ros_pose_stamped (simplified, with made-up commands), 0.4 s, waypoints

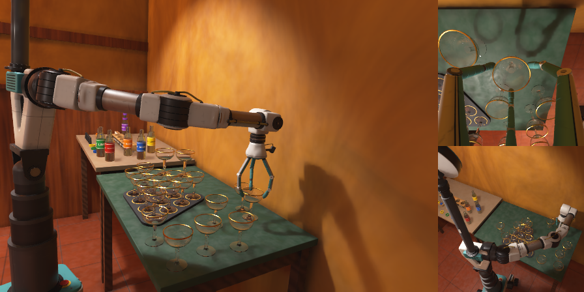R 602 -600 132, 0 0 -100, -73 -68 0, 81, tips 0 -47 199, 42 25 199, -40 23 199. Base. Camera -309 -1207 534, 74 65 -20, 67 -74 7
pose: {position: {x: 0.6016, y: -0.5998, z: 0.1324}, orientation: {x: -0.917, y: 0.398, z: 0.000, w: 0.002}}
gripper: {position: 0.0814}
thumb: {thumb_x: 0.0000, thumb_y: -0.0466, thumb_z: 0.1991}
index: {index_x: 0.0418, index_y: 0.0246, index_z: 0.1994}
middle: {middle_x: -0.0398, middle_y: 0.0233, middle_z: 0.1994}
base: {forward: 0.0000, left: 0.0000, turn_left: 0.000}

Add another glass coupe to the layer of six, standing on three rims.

pose: {position: {x: 0.5605, y: -0.5095, z: 0.2584}, orientation: {x: -0.917, y: 0.398, z: 0.001, w: 0.002}}
gripper: {position: 0.0669}
thumb: {thumb_x: 0.0000, thumb_y: -0.0355, thumb_z: 0.1982}
index: {index_x: 0.0263, index_y: 0.0141, index_z: 0.1974}
middle: {middle_x: -0.0261, middle_y: 0.0160, middle_z: 0.1974}
base: {forward: 0.0001, left: 0.0002, turn_left: 0.000}
